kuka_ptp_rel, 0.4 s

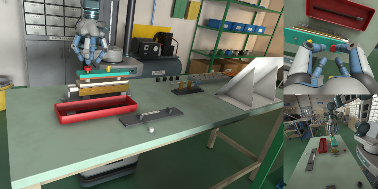R joints 75 -61 -3 113 0 70 104, 396 -238 179, 0 0 -100, -47 -88 0, 46, tips 0 -32 157, 32 0 157, 0 32 157, -32 0 157. Torso joints 529. Base. Camera 1212 -486 404, -77 50 -40, 49 86 14

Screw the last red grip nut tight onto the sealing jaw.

PTP_REL {A1 1.62, A2 -6.46, A3 -4.12, A4 4.13, A5 0.60, A6 0.12, A7 -38.27}
GRIP(45.6)
